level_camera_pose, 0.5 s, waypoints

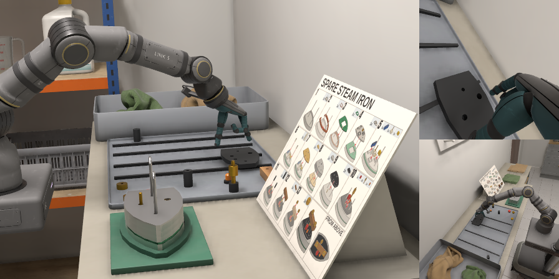R 46 399 1615, -1 100 -1, 89 1 46, 55, tips 13 -7 104, 13 85 105, 6 37 63. Base. Camera 467, -1 24 97, 100 4 0
R511600654499600499589501546055t500500500i500500500m500500500 B500500500

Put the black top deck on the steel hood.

R512600655500600500589500546055t500501500i500499500
